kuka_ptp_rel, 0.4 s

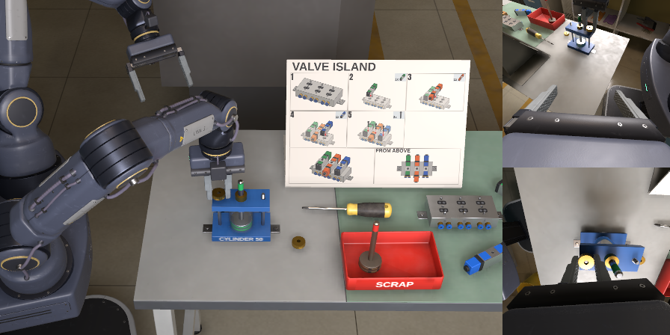R joints 5 36 34 96 -40 69 144, 465 -102 916, 0 0 -100, 99 -15 0, 28. L joints 22 11 1 109 33 65 59, 410 211 978, 16 -74 -65, -98 -16 -6, 110. Torso joints 452. Base. Camera 245 -1216 2037, 19 71 -68, 97 -26 0

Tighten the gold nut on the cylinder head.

R: PTP_REL {A1 -0.20, A2 -0.13, A3 -0.33, A4 0.05, A5 0.22, A6 -0.15, A7 1.73}
R: GRIP(43.2)
L: PTP_REL {A1 0.02, A2 -0.05, A3 -0.01, A4 0.05, A5 0.01, A6 0.01, A7 -0.03}
